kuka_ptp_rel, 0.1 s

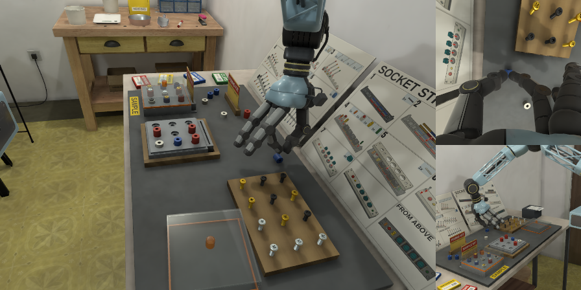R joints -4 59 37 83 -48 69 -132, 728 271 65, -7 -30 -95, -98 -15 12, 0, tips 0 -13 174, 30 116 165, 0 10 176, -30 112 167. Torso joints 566. Camera 434 -233 483, 19 77 -61, 98 -18 7

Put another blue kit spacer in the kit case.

PTP_REL {A1 -1.38, A2 0.83, A3 -0.70, A4 -1.42, A5 -0.81, A6 2.57, A7 0.75}
GRIP(0.0)
SET_middle({middle_x 0.0, middle_y -2.1, middle_z 0.5})
